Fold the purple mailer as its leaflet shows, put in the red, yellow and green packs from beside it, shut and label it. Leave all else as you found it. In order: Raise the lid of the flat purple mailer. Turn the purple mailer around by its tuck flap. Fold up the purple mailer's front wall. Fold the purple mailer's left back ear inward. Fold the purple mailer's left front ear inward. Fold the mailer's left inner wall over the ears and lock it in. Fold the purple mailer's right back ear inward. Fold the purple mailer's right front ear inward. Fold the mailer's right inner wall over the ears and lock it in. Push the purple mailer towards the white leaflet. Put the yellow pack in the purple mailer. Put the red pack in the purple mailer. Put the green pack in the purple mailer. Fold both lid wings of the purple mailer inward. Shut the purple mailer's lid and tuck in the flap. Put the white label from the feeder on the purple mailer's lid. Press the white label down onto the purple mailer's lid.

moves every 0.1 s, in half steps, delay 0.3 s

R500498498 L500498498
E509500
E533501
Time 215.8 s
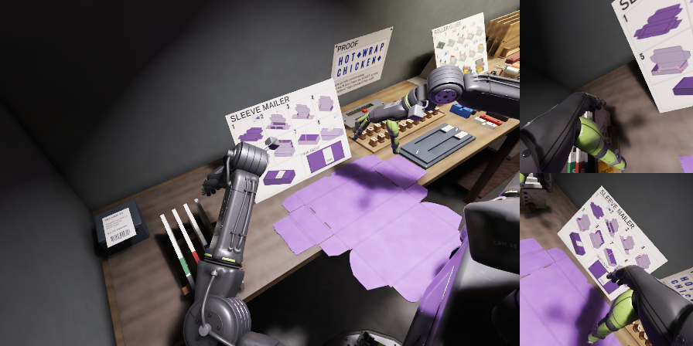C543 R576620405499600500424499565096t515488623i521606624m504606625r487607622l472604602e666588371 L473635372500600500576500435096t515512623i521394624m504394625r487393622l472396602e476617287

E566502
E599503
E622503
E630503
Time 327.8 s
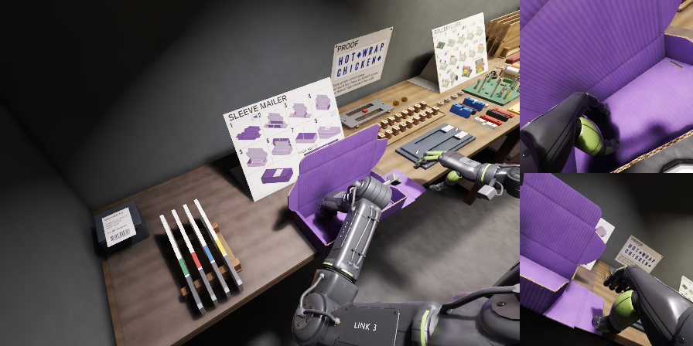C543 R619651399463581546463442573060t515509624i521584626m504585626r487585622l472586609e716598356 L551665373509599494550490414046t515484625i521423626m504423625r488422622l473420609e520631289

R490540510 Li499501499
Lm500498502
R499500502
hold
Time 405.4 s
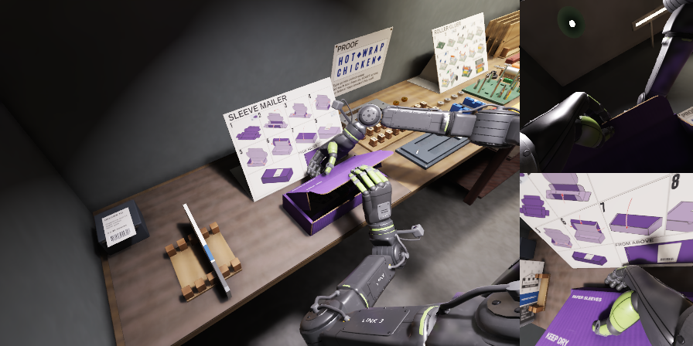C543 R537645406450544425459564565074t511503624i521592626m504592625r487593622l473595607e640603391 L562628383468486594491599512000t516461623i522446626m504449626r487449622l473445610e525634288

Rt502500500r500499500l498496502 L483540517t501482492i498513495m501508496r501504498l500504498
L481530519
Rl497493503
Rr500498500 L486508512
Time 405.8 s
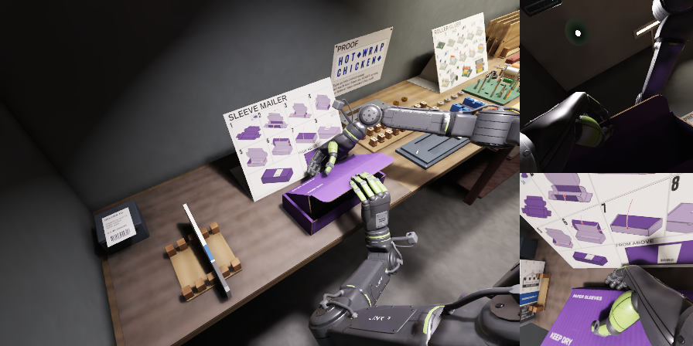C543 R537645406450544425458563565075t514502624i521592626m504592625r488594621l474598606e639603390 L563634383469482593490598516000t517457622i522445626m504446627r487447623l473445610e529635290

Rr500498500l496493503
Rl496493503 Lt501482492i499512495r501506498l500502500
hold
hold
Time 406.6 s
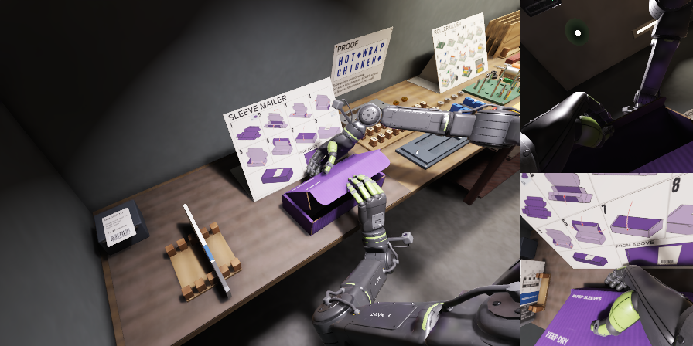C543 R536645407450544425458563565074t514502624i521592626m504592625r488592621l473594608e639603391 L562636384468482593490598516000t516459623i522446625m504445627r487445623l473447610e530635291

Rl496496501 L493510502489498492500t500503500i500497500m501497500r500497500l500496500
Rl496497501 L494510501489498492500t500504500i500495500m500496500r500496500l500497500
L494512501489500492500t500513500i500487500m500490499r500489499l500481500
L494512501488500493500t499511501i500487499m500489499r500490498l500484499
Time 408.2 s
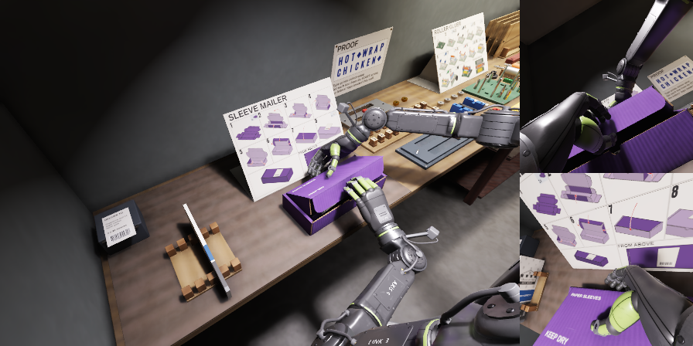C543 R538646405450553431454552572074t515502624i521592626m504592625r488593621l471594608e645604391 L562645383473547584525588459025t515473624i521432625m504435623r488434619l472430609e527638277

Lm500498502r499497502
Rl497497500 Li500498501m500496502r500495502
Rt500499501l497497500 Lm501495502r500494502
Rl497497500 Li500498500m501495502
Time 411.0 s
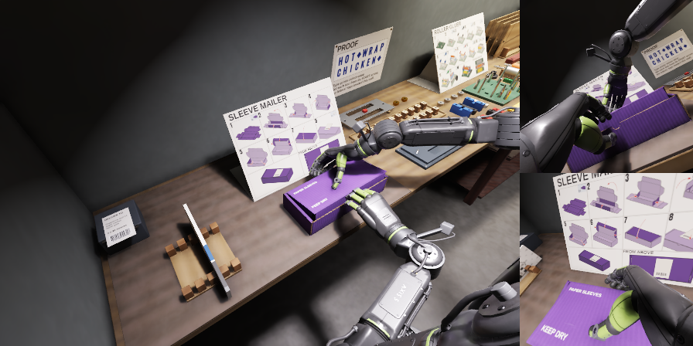C543 R539648401448570452449519584083t513494623i521592626m504592625r488592621l473594607e653605390 L563648371478569569544570444027t515473624i521433626m504429626r487428622l472430609e529640269

R529464487547514483500t495504500 L403474483492504484500e413454463
R528460489549516484500t498504500 L381470482491506478500e394434455
R527474480538512488500t505505501 L374466479489506477500e389414448
R527496470525508493500t507504502l500503499 L375466478489506477500e395398443
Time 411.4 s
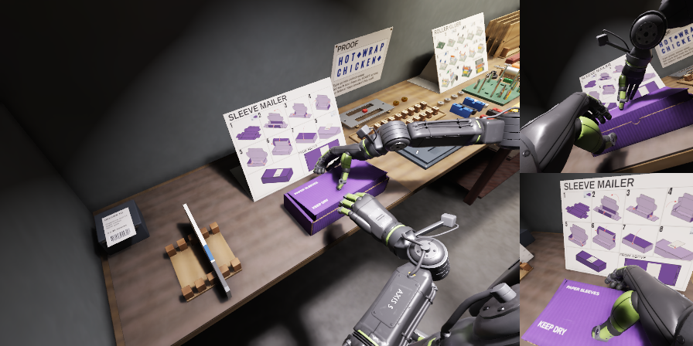C543 R544645400452583473455504589080t507496623i521592626m504592625r488592621l473591609e656605390 L550642363487579561554557438026t515473624i521433626m504432625r487432621l472430609e519635262

R521514475512504497500t507503501 L378468480489506477500e408384440
R511526486 L380470481489506477500e425378440
R504532491 L391470482491504481500e446390448
R502532494 L412476485495504484500e465410460
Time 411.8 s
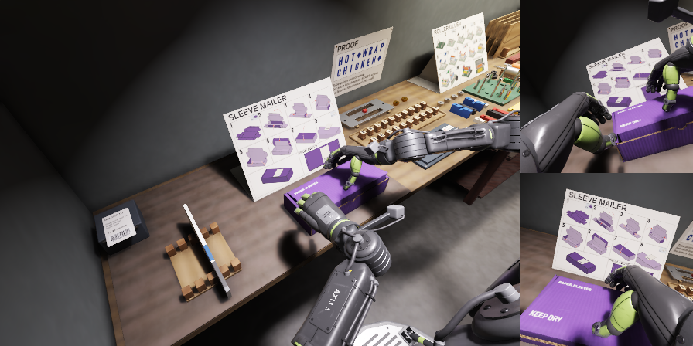C543 R549643397456590493461488591076t512501624i521592626m504592625r488592621l473592608e657606390 L527636359502583555559544432026t515473624i521433626m504432625r487432621l472430609e501620253

R502522494 L450486490496502489500e484450478
Rt501498500 L484492495
hold
Rt501497500
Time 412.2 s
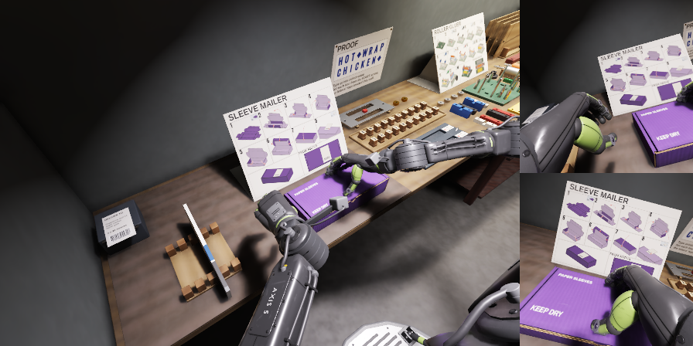C543 R550649396457590494461488591073t515503624i521592626m504592625r488592621l473594607e658609387 L505631356516585550561531427026t515473624i521433626m504432625r487432621l472430609e488594241

R501502498 L503500500
Rt500497500
R501492498t499511500i500490500m500489500r500489500l500490502 L488496496498500506500t500508500i500492500m500492500r500492500l500492500
R504470498500498500500t499512500i500489500m500488500r500488500l500489502 L462488487495500516500
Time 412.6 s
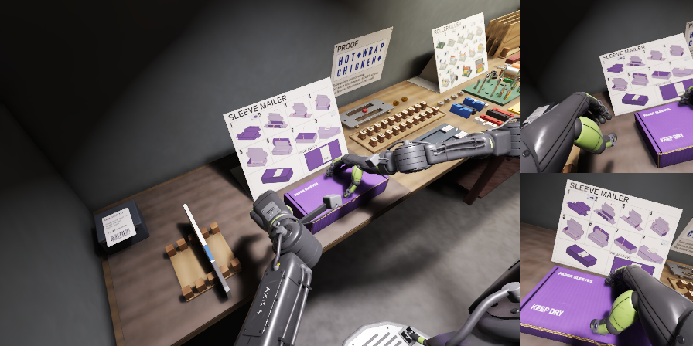C543 R550649396456590494461488591074t516503624i521592626m504592625r488592621l473594607e658609387 L505631356516585550561531427026t515473624i521433626m504432625r487432621l472430609e488594241

R515452506500488497500t499512500i500490500m500488500r500488500l500487501 L435480480490498527500t500507500m500494500
R538454516495472494500t500510500i500489500m500488500r500488500l500489500e546440529 L413474473486498537500
R558464523493460490500t500509500i500488500m500489500r500489500l500490500e566424529 L400474471486498539500
R567472524491452488500t500508500i500494500m500495500r500495500l500497500 L395476470488498536500
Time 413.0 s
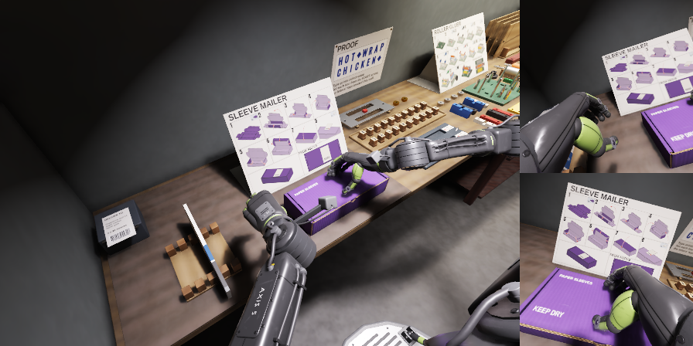C543 R551645396457590493460488591054t515512624i521582626m504582625r488582621l473584610e658609388 L499630354509588547559534426040t515480625i521426626m504425625r487425622l472423609e487592240

R567476524488450489500t500503500i500495500m500497500r500497500l500497500 L395480467490498527500
R565478526488452489500t500499500i500498500m500499500 L392484465493498520500
R563478526491452488500t500504499i500495499m500497499 L389486465496500512500
R561480525491452488500t500502500i500499500m500499500 L389488465
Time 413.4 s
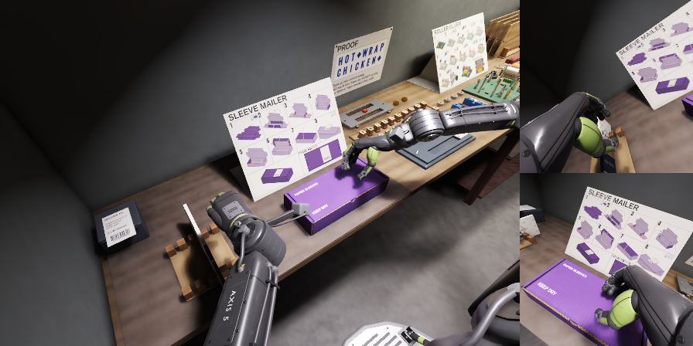C543 R565638400472592474430499571033t515523625i521571626m504571626r488571621l473574610e673590394 L473625347483591538549541423042t515482624i521425626m504425625r487424622l473423609e486580234

R562480523491450488500 L389490465
R563480522489450487500 L389492465
R561480518490452490500 L396492466
R554482515492456491500 L411492472
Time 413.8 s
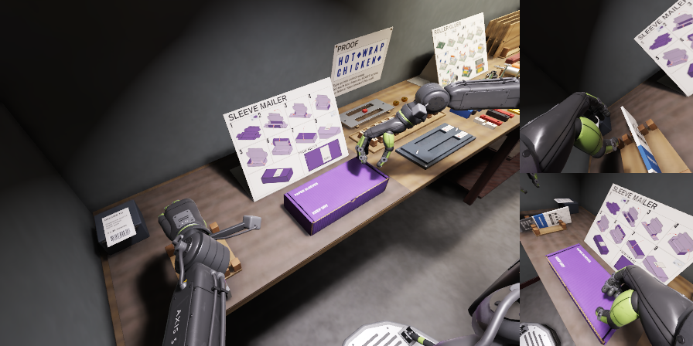C543 R579634405492592461410510542029t515524624i521569626m504569625r488570621l473572610e678582394 L448623340478591536547542422042t515482624i521425626m504425625r487424622l473423609e487574230

R542484511493466492500 L440492481502500501500
R521492505496482495500 L474494491
R507496500
hold
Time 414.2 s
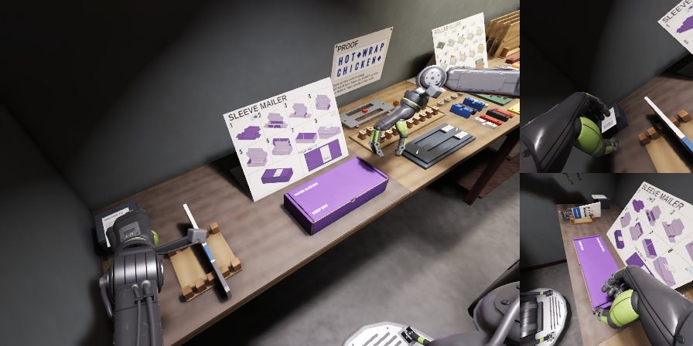C543 R591630409511589455402518511029t515524624i521569626m504569625r488570621l473572610e677581395 L429622334478591537547542423042t515482624i521425626m504425625r487424622l473423609e486574232

L504498498
R503500500
L503498500
hold
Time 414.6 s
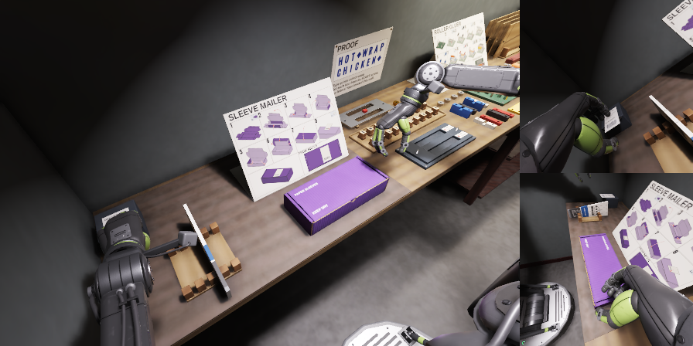C543 R591630409513588455402519509029t515524624i521569626m504569625r488570621l473572610e676581395 L428622334478590537547543423042t515482624i521425626m504425625r487424622l473423609e486574232

hold
R504500501 L504498501
hold
L504498501
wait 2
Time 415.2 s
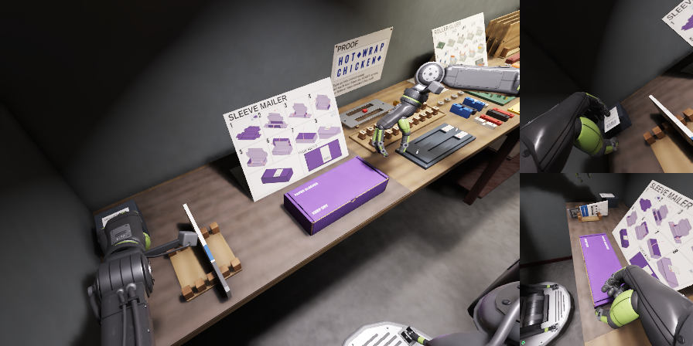C543 R592630409513588455402519509029t515524624i521569626m504569625r488570621l473572610e676581395 L428622334478590537547543423042t515482624i521425626m504425625r487424622l473423609e486574232

hold
B505507500
B514518501
B523529502
B526533502
B523530502
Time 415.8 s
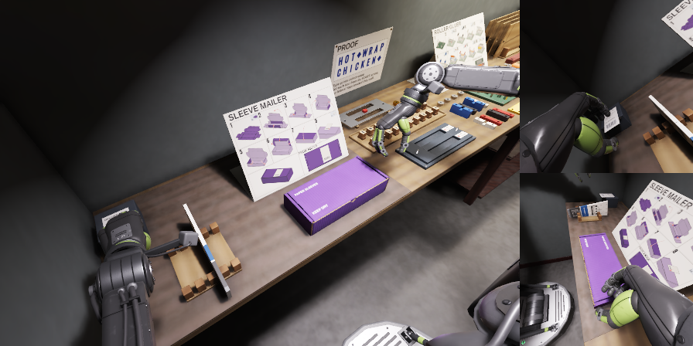C543 R591630409513589455402519509029t515524624i521569626m504569625r488570621l473572610e672581396 L427621334478590537547543423042t515482624i521425626m504425625r487424622l473423609e482574233

B515519501
R517496498
hold
hold
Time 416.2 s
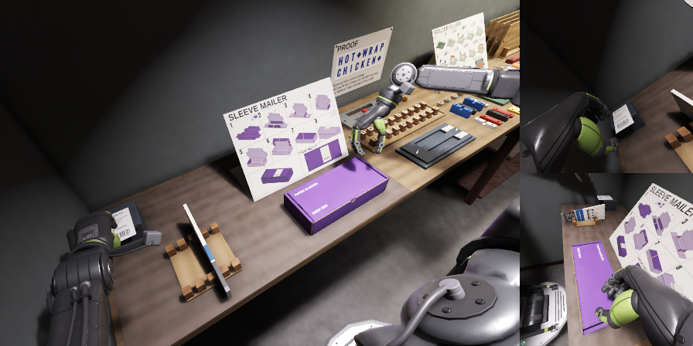C543 R570631411514588455402520508029t515524624i521569626m504569625r488570621l473572610e656581398 L407624335479591536548542423042t515482624i521425626m504425625r487424622l473423609e467574233

hold
hold
hold
hold
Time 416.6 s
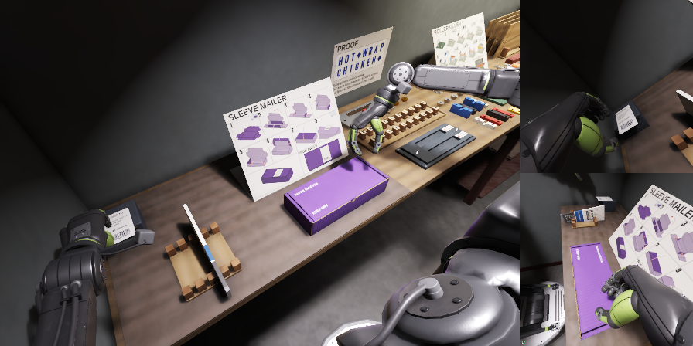C543 R574630411513589455402519509029t515524624i521569626m504569625r488570621l473572610e658581397 L410621335477590537547543423042t515482624i521425626m504425625r487424622l473423609e467573233

hold
hold
hold
L485498526498500499500
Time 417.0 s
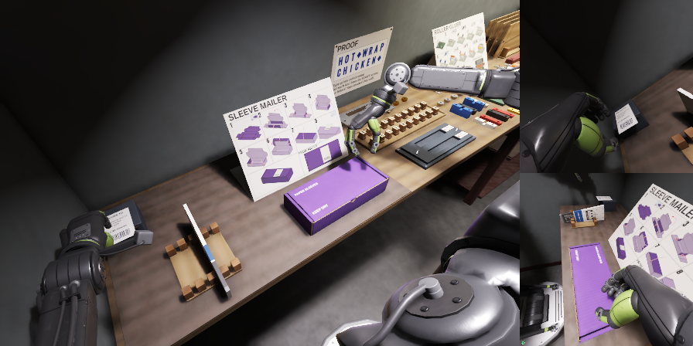C543 R571630411514588455402519508029t515524624i521569626m504569625r488570621l473572610e656581398 L408623335478591536548542423042t515482624i521425626m504425625r487424622l473423609e467574233

L465502557495500496500
L452504581494500498500
L449512589492500497500
L461540573494500498500
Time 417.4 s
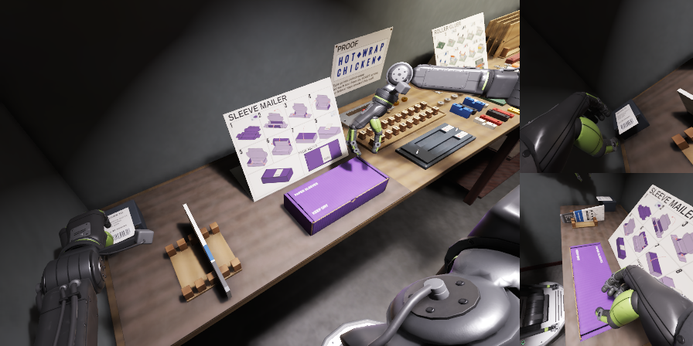C543 R572630411513589455402519509029t515524624i521569626m504569625r488570621l473572610e656581398 L406622339479591536548542423042t515482624i521425626m504425625r487424622l473423609e465579240

L478570546496498499500
L491580516
L500570497
L503540492
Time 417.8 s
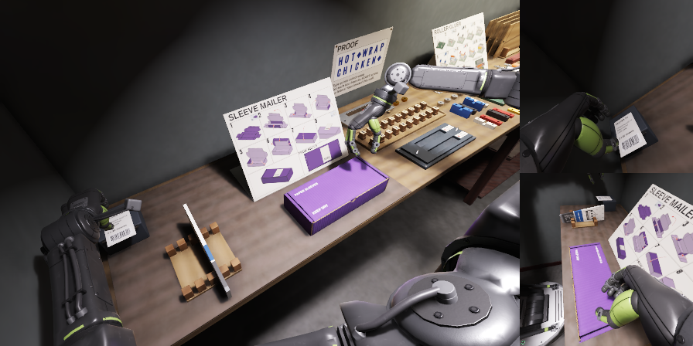C543 R572631411514588455402519508029t515524624i521569626m504569625r488570621l473572610e656581398 L397629355482593531548536420042t515482624i521425626m504424625r487424622l473423609e464590262

R501498498 L504512495
hold
hold
hold
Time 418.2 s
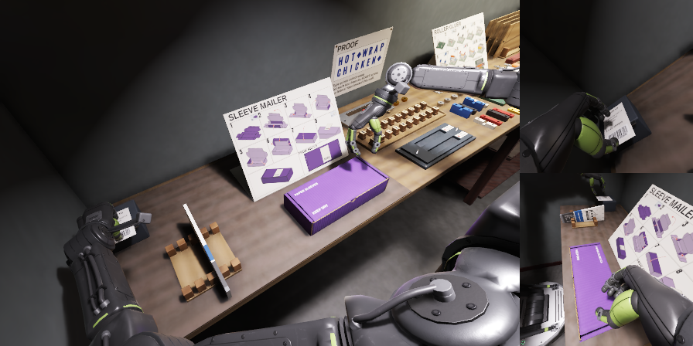C543 R572630411513589455402519509029t515524624i521569626m504569625r488570621l473572610e656581398 L396642356481593530549536421042t515482624i521425626m504424625r487424622l473423609e465594265

hold
L501496498
L501494498
hold
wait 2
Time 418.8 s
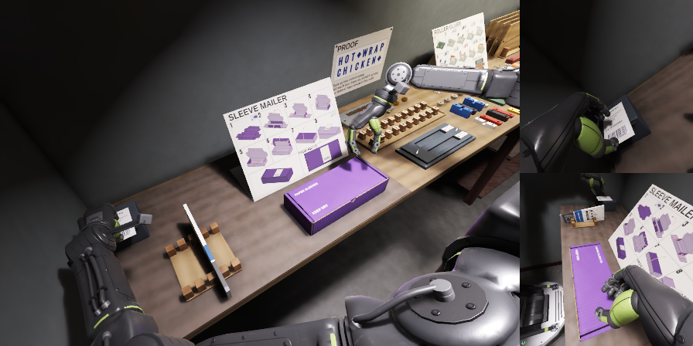C543 R572630411513588455402519509029t515524624i521569626m504569625r488570621l473572610e656581398 L396642356481593530549536421042t515482624i521425626m504424625r487424622l473423609e465594265

L501518496
L500536497
L499536502
L497522508
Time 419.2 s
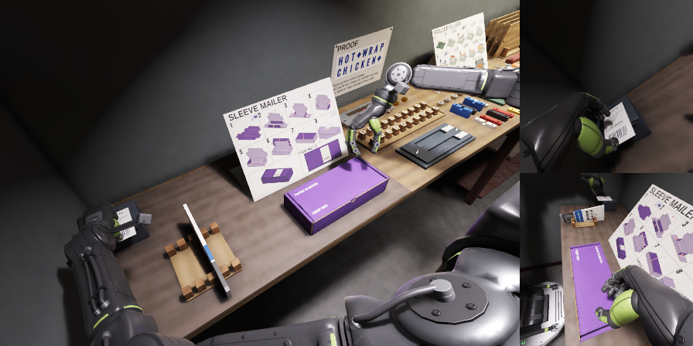C543 R572630411513588455402519509029t515524624i521569626m504569625r488570621l473572610e656581398 L396643356481593531549536421042t515482624i521425626m504424625r487424622l473423609e465595265

L494508511
L495500514
L497496508
hold
